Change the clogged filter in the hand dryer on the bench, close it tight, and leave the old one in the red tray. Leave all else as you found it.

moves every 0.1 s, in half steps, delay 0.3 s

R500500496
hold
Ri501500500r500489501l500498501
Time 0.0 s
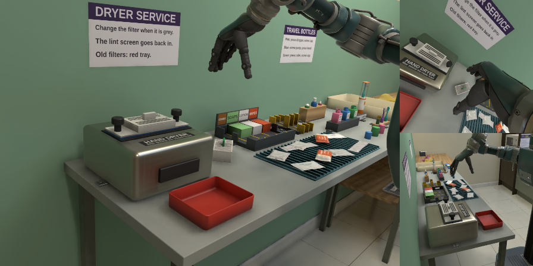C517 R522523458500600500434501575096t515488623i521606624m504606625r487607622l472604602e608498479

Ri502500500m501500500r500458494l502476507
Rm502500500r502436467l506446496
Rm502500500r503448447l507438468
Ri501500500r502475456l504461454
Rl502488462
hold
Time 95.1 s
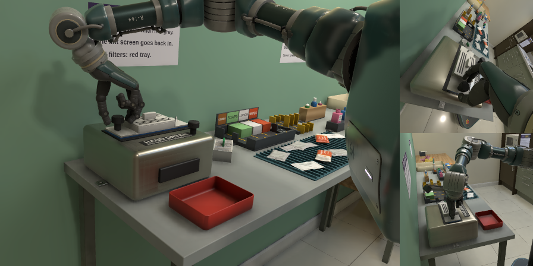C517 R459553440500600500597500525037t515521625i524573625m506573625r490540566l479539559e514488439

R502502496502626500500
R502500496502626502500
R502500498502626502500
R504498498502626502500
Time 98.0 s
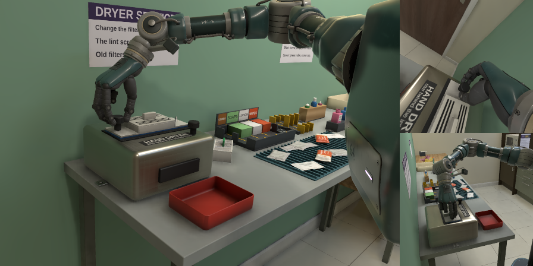C517 R458553441500600500422500437022t515525624i524561625m506563625r490540565l478539559e555492460

R502498498498388498500t500514496i499491497m499491496
R504498498498376498500t500516495i498489496m499490495r500500497l500500498
R504498498498372500500t499518494i498488496m499489495l500500498
R504496498498372498500r500501497l500500498
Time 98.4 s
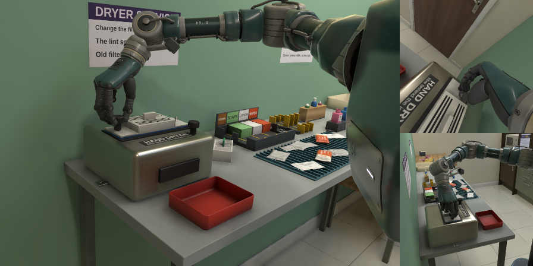C517 R458553441500600500459500409021t517527624i524562626m507563626r490540561l479540555e545496458

R504496498498372498500l500501498e390498435
R502496498498372498500
R502494498500372498500m500490496r499501498e424486439
R502494498500372498500e442470446
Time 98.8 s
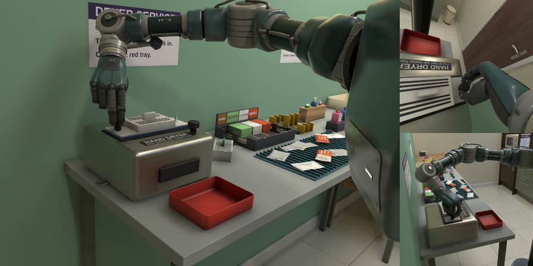C517 R458553440499600499544500410020t516527624i524562625m506562625r491541558l479540552e523496448

R502494498500372498500t499518495r499501499l500501499
R502494498500372500500e486458477
R502494498500372500500
R502492498500372500500i498489497r500501499
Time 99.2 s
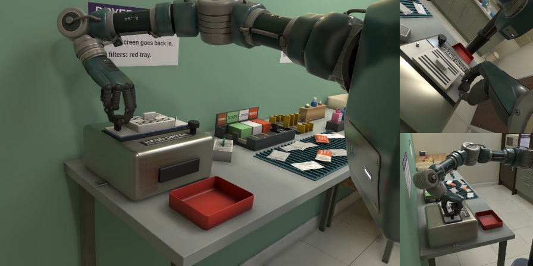C517 R458553440500600499594500466020t516527624i524562625m506562625r490542557l479541552e512491438

R502492498500372500500
R502492496500372500500
R502492496500372500500
R502492496500370500500
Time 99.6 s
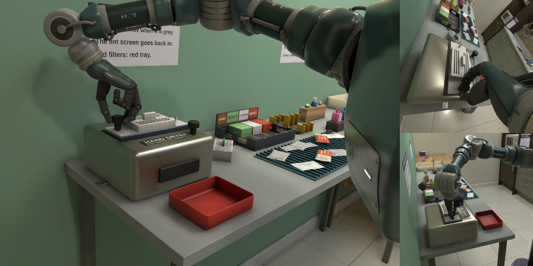C517 R459553441500600499586500551020t516527624i524562626m507562625r490542556l478542551e516484440

R502494496500370502500e590508556
R502494496500372502500e602530561
R502492494498372502500e614554563
R502494494498372500500e616560553
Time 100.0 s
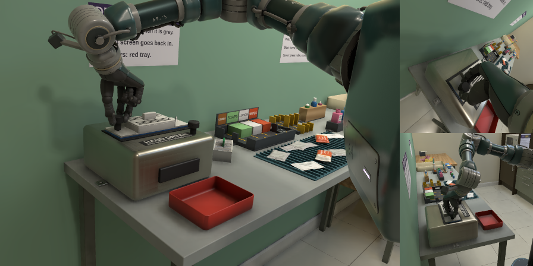C517 R459553441501600500504500600020t516527624i524562626m507562626r490542556l478542551e530482449

R502496496500376500500
R502496494500384502500
R502496494500406502500
R502496496500446502500t498518495i499490496m499489495r500501500
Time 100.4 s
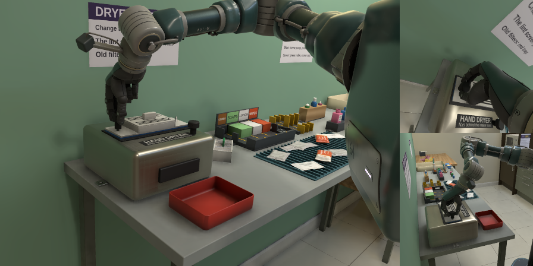C517 R459553441501600499433501575020t515527624i524562626m507562626r490542556l478542551e551492459

hold
hold
Rt501517495i498492497m500490495
Rt501513497i499495499m500492497
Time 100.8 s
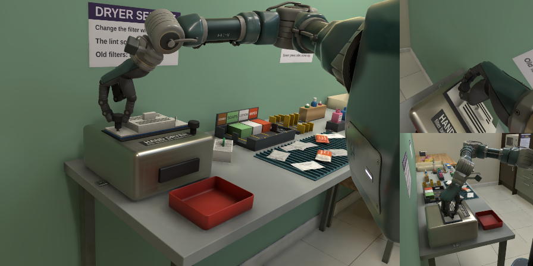C517 R458552441500600501405500531020t514527624i524561625m506562626r490543556l478542551e560496461

R502494498t502513497
R502488498
R502484498500506500500
R504484496500514500500
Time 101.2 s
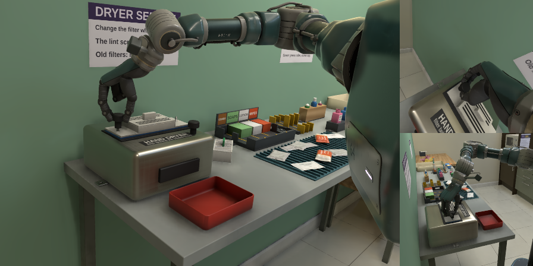C517 R458552441500600500405500530021t513526624i524561625m506563626r490543556l478542551e560496461

R513486487500520500500
R526488474500524502500
R547492459500526502500
R563496448502528500500e514496501
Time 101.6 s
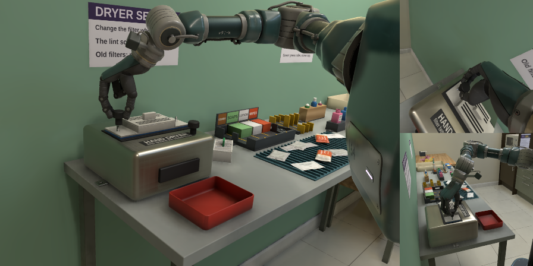C517 R459549440500600500407500538021t513526624i524561626m506563626r490543556l478542551e560496461

R563508448502528500500t502514497i498494498m499491496
R551520455500526500500t503516495i498493497m499490495
R532528472498526500500t503518495i498492497m499489495
R513526487500526500500m500490496
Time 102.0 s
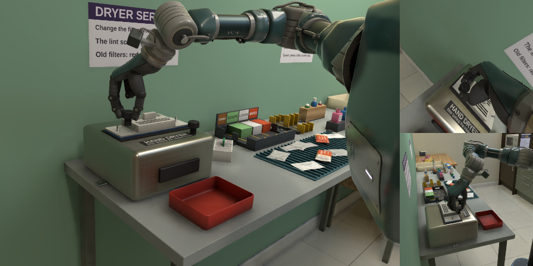C517 R468549433500600500415499553021t513526624i524561626m506563626r490543556l478542551e562495461

R504524496500524498500t501513497i499494498m500493497
R500520496500520498500
R502516498500514500500
R502512498
